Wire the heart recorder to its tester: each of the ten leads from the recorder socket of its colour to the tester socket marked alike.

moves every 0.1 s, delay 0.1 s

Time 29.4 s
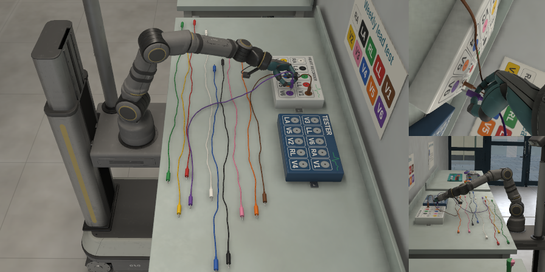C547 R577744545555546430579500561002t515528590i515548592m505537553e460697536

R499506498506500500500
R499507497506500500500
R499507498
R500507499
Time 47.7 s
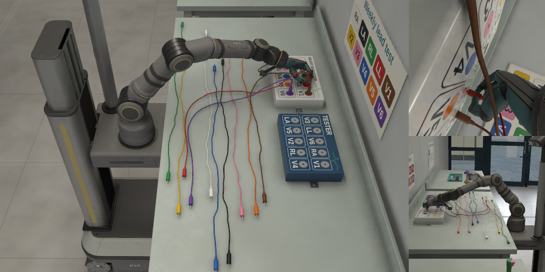C547 R593751556555547431579497561000t513530589i515548591m506538553e478708539

hold
hold
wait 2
R500501499t503511495i502489494
R500499500t499500500i500499500
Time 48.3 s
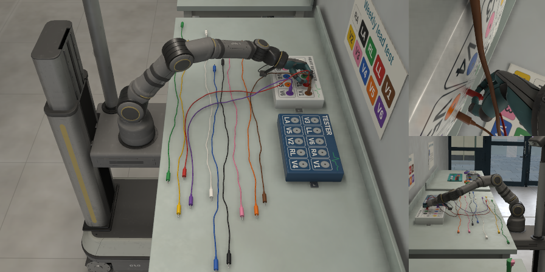C547 R593751556555547431579497561001t513530590i516548591m506538553e478708539

Rt500499500i499500500
R499498501t500498500i499501500
R494490507t500498499i499502499
R488481515t500498499i500502499
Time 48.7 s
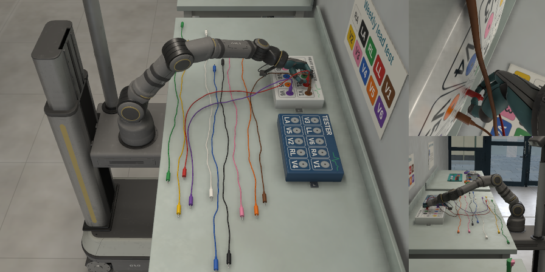C547 R593750557555547431579498561004t513527590i515550592m506538553e478708539

R479472526502501501500t500495500i499506499m500499503
R473469534506502502500t501497501i500505500m500500505
R468474540515505505500m500500505
R466482543523508508500i500501501m500500505
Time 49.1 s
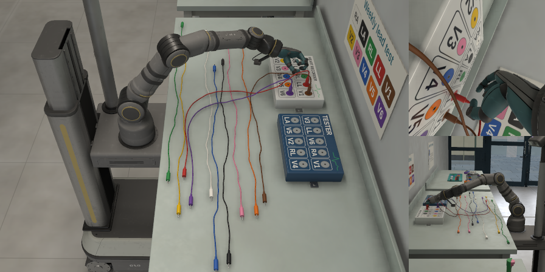C547 R585742567553552433580496560010t514524590i515555591m506538557e473705541

R465490544529510510500m500499504
R466496543531510511500m500499504
R467498541532510511500
R467500539532510511500
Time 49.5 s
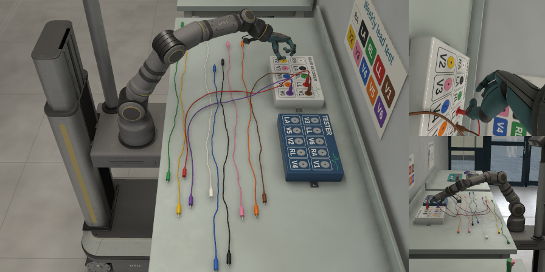C547 R573740581539577449587488548010t514524590i515556592m506536562e471703543

R468500538532511511500
R468501538532511511500e495496498
R468501538532511511500
R468502538532510512500
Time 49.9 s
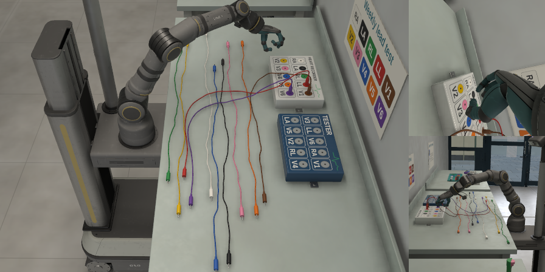C547 R561741596522595480594484530010t514523590i515556592m506536562e468702543

R468502538532510511500
R467502538532510511500
R467502538532511511500
R467503538532511511500
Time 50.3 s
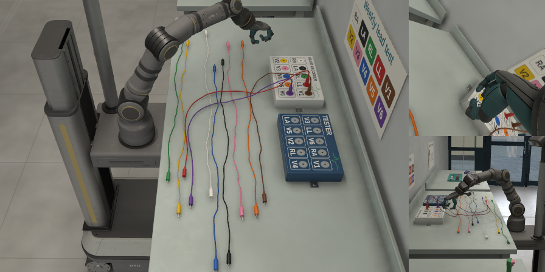C547 R551742608511599509598488516010t514523590i515556592m506536562e465700542

R468507539532510512500
R469512539531510511500
R474524537526508509500
R481534532520506507500
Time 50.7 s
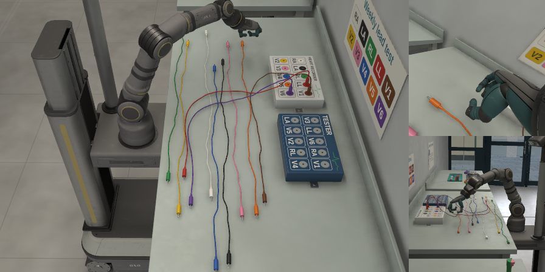C547 R541745622502591541600497502010t514523590i515556592m506536562e460698542

R489537524
R495533516
R498524509
R500515504
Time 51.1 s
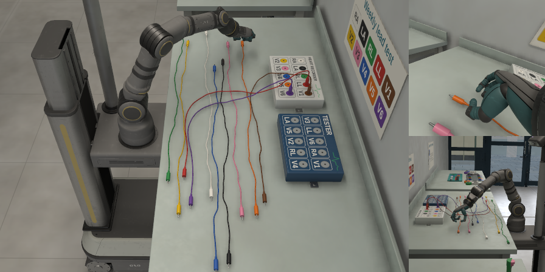C547 R538757629500587550600501499010t514523590i515556592m506536562e462699545

R501508501
hold
hold
R500500499
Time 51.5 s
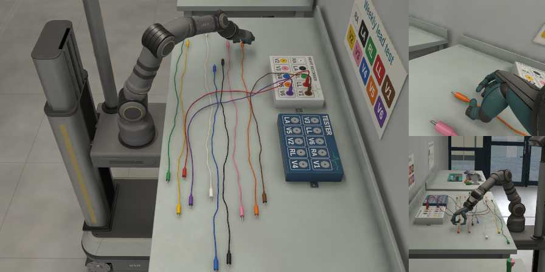C547 R538758630500587550600501499010t514523590i515556592m506536562e463699545

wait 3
R501505506t500502500i500498500
R501511513501500499500t500502499i500497499m500500499
R502516517t500501500i500498500m499500500
R501518516t500502499i500497499
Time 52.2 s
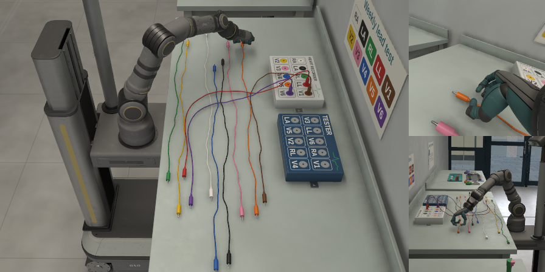C547 R538760632500587550600500499008t514525590i515554591m506536562e465701548

R501517511t500500501i500500501
R501515507t500501500i500498499
R501510503i500498500
R500506501t500504500i500495500
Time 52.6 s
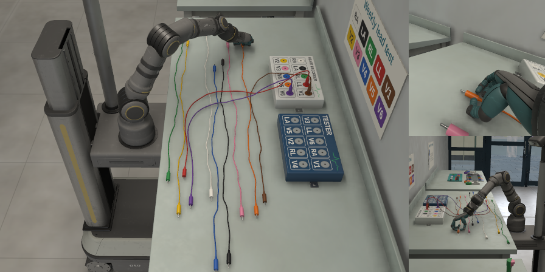C547 R538766636501586550600500499006t514526590i515552591m505536562e467702550

hold
R500501499i500495500
Rt500500499i500498499
Rt500503498i501495497m501500498
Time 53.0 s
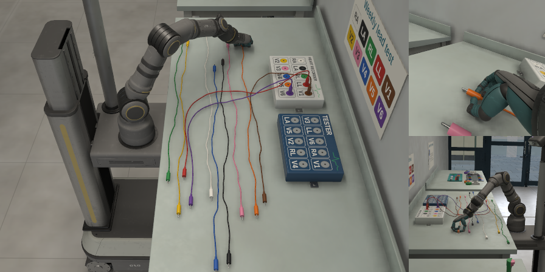C547 R538766636501586550600500499002t515528591i515550592m505536562e467702551

Rt501507496i502492495m501500497
Rt501508496
Rt501509496i502492496m500500497
Rt501507497i501494497
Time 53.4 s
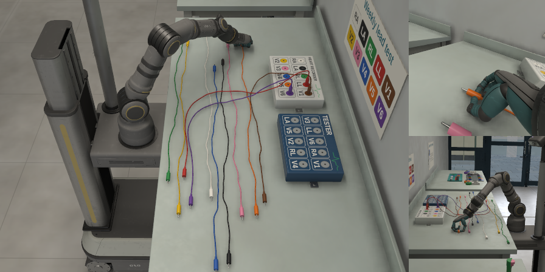C547 R538767636501586550600500499001t515528589i517548591m506536559e467702551

R500494499t500503500i499497499m500500497
R500482499i499497499
R502470496498499499500m500500497e498497491
R504461489494498498500
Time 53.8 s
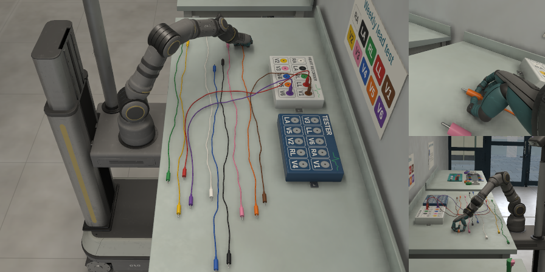C547 R538764636501587550600500499002t515528590i515548591m506536556e467702550

R508462478488496496500m500501498
R513466465480493494500
R516473455474491491500
R518479449470490490500
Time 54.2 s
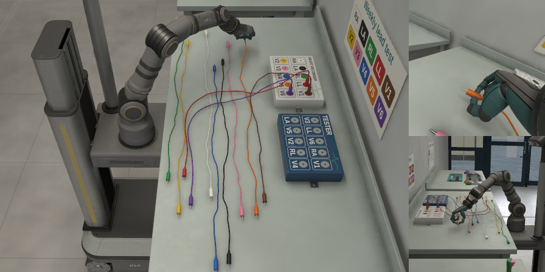C547 R541753629503593537600495504002t515528590i515548591m506537554e465700546

R519482447469490490500
R519484446468490490500
R520484446468490490500
R519485446468489489500t501505498
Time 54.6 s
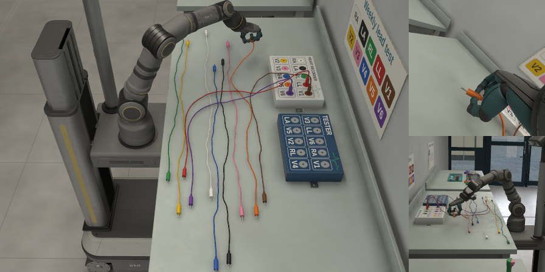C547 R547747611512599505597487519002t515528590i515548591m506537554e463699544

R519485446468489489500t501504498
R518486446468489490500
R518486446468490490500
R519486445468490490500t500504498
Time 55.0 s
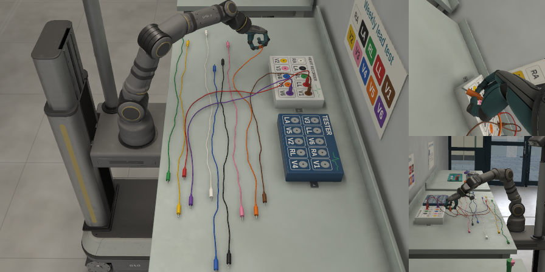C547 R554743593525593473592485535002t515528590i515548591m506537554e459697542

R519487445468490489500
R520488445469490489500
R521493448470490490500
R524499453473491491500
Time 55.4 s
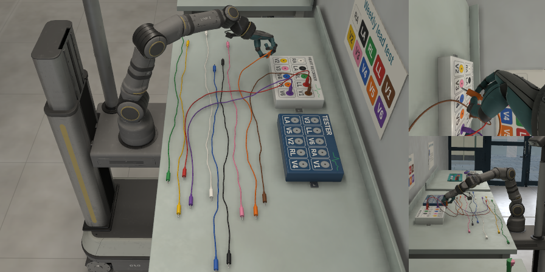C547 R562737572542572444585490552002t515528590i515549591m506537554e455696540

R526506460477493493500
R529513468481494494500
R528517475486495495500
R525518482489496496500e521508494
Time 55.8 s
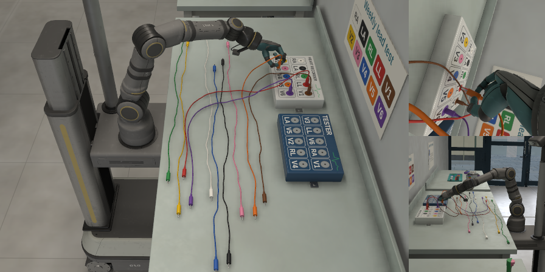C547 R570739562550555434581497559002t515528590i515549591m506537554e459697539

R519514487493497497500
R513510491495498498500
R508505495
R504503497
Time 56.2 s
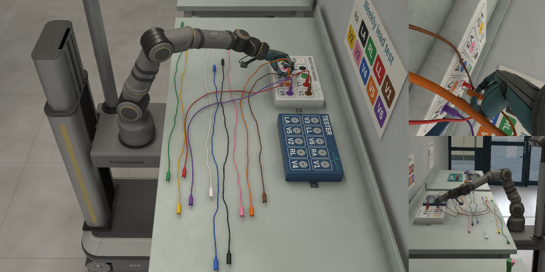C547 R576743557554548431579499562002t515528590i515549591m506537554e463699538

hold
R501500499
hold
hold
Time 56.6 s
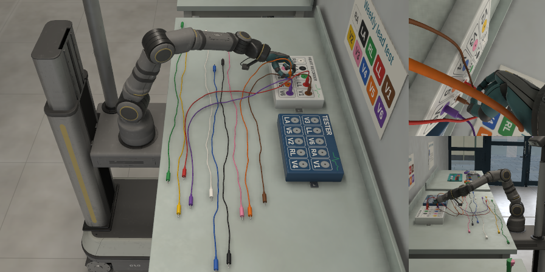C547 R577744557555547431579499562002t515528590i515549591m506537554e464699538

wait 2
R500502498500500499500
R500505497501500498500
R500506497
R500507498
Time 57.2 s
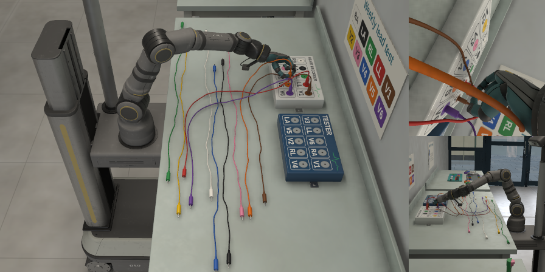C547 R577745557555547431579498562002t515528590i515549591m506537554e464699538

R500507499
R500508500
R500507500
R500506500
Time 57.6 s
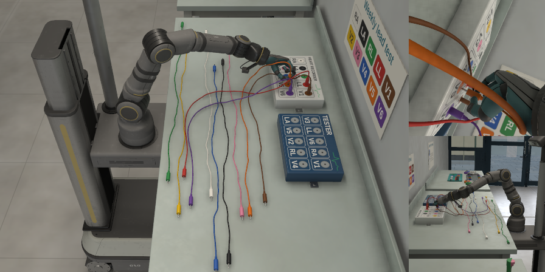C547 R577747557556547431579497562002t515528590i515549591m506537554e464699538

hold
hold
Ri501495498
Rt501505498i501494497m500500499
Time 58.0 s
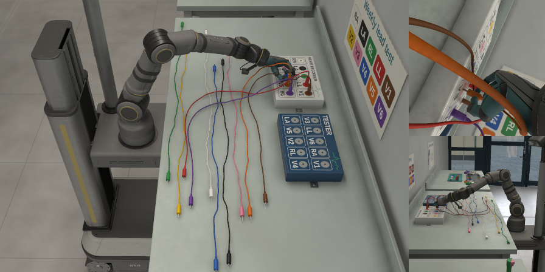C547 R577748557556547431579497562002t514528590i515549591m506537554e464699538

Rt501506498i501493497
Rt501507497
Rt501508497i501492496
Rt501509496i502491495
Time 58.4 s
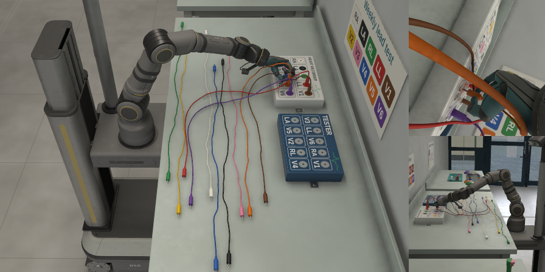C547 R577748557556547431579497562002t514528590i515548591m506537553e464699538

R501502499t502515493i503486492
R501504499t503521487i504481486
R501506498i504480486
R501508498t504521487
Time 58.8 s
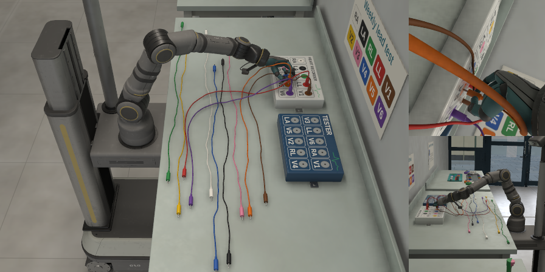C547 R577749557556547431579497562000t514530590i516548591m506537553e465700538

R500509498
R500508499
R500508499
R501507499
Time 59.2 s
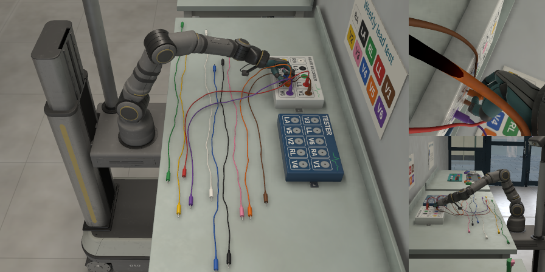C547 R577750557556547431579497562000t513530589i516548591m506537553e465700538

R501507498
hold
hold
hold
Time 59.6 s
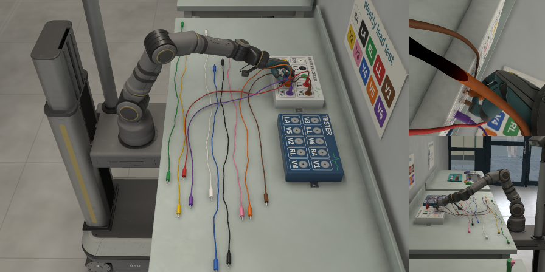C547 R577750557556547431579497562000t512530589i516548591m506537553e465700538

hold
hold
hold
hold
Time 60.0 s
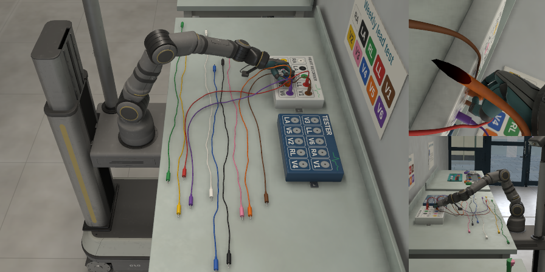C547 R577751557556547431579497562000t513530589i516548591m506537553e465700538

hold
hold
hold
hold
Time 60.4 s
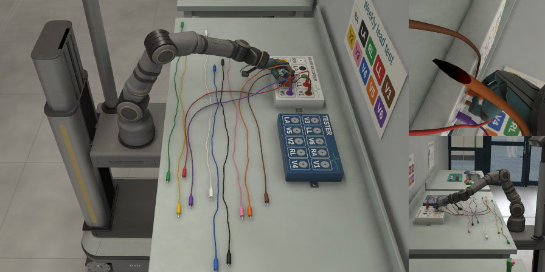C547 R577751557556547431579497562000t513530589i516548591m506537553e465700538

R501503499i505480485
R501501499t505518489i504482488m500500501
R501499499t503509495i502491494m500500504
R501497499t502499500i500502499m500500505
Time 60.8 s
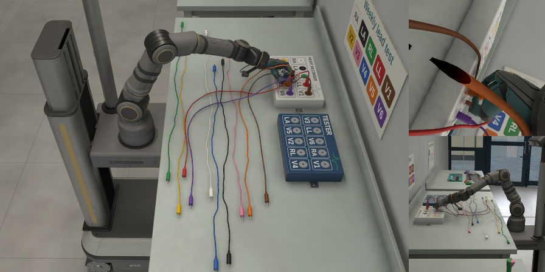C547 R577751557556547431579497562000t513530590i516548591m506537554e465700538

R500495499t501496501i499505500m500500505
R500488500t501496501i499505501m500500505
R499482501t501501501i500501501m500500505
R499484501t501506499i501496499m500500503
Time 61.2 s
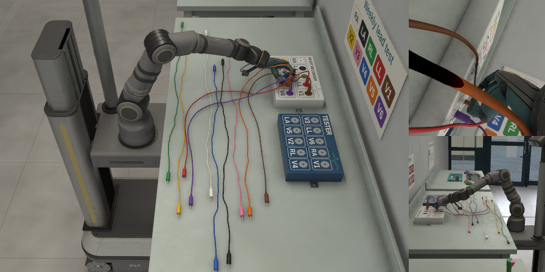C547 R577749557556547431579497562006t515526590i515552592m506537560e464699538

R500491500t501513494i502488494m500500499
Rt500502499i500498499m500500501
Rt499497502i499502502
Ri499504503
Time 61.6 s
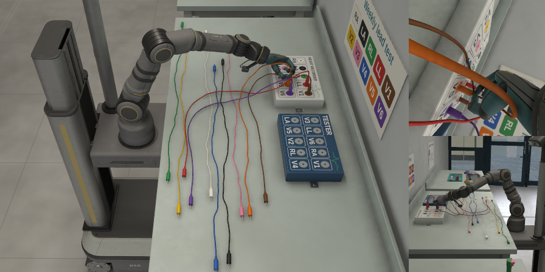C547 R577746557556547431579497562000t515531590i515548590m506537562e464699538

hold
Rt500499500i500501500
hold
hold
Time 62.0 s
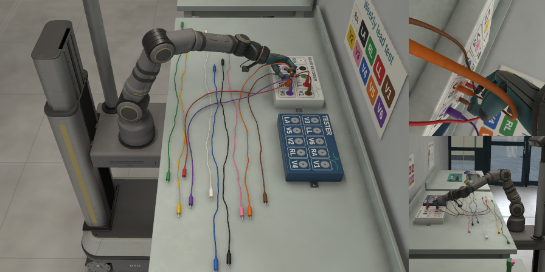C547 R577746557556547431579497562002t514529591i515550592m506537563e464699538

hold
R500501499i500499500
R500502499t501506498i501495498m500500499
R500504499t500502500i500498500
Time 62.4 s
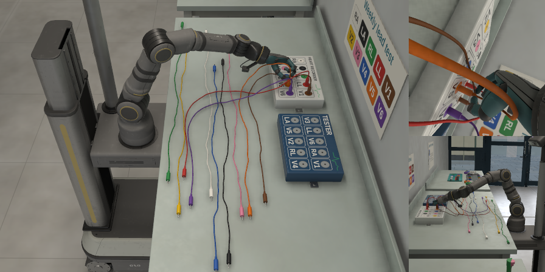C547 R577746557556547431579497562002t515529591i515550592m506537563e464699538

R500505499t501506497i501495497
R501506499t501513493i502488493m500500497
R501507498t503517489i504484489
R501508498t503515491i503485490m500500497
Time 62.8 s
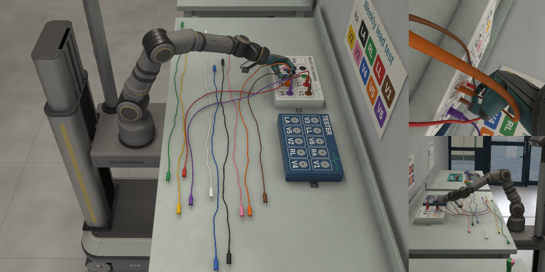C547 R577746557556547431579497562000t514532589i517548591m506537560e464699538

R501510498t502512494i501488493m500500497
Rt503511494i502489494
R501509499m500500497
Rt503510495
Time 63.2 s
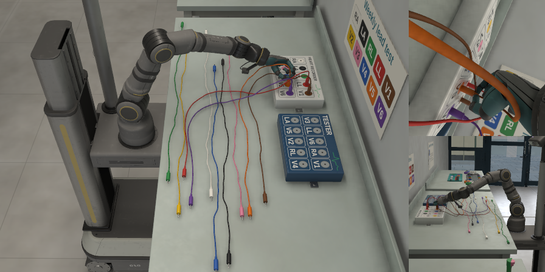C547 R577747556556546431579496562000t514533589i516548590m506537557e464699538

Ri501489495m500500498
Ri501490495m500500498
Rm500500498
Rt502509495
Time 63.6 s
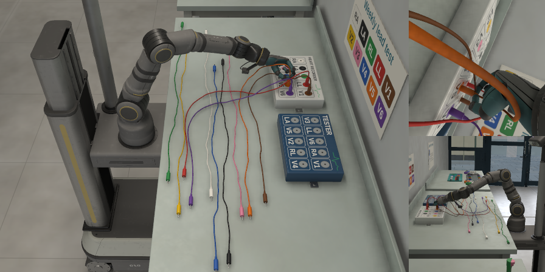C547 R577747556556546431579496562000t514533589i516548591m506537554e464699538

Rt502509496m500501498
R501506499t502507496i501492496m500501500
R501501499t502501499i500498498m500500504
R500498499t501493502i499505501m499500506
Rt501491503i499507501m499499508
R497493503t502491502i499507501m500498504
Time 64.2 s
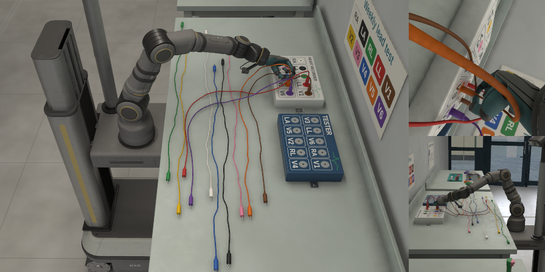C547 R577747557556547432579497562002t514529590i515551591m505537557e464699538

R492485510t501495500m500499503
R484477521501501500500i500501500m500500502
R476471530502501501500
R467473539507502503500
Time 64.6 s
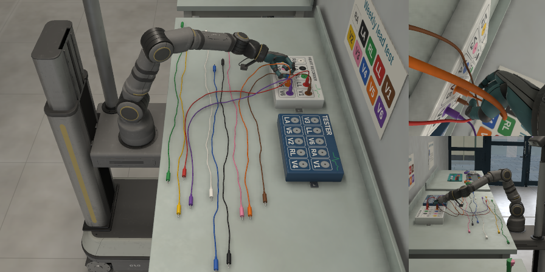C547 R574742560555547431579497562010t515523590i514556592m505536562e461698539

R458479546513504505500
R451488552519506507500t500501500
R447495556523508509500
R446500558525509511500
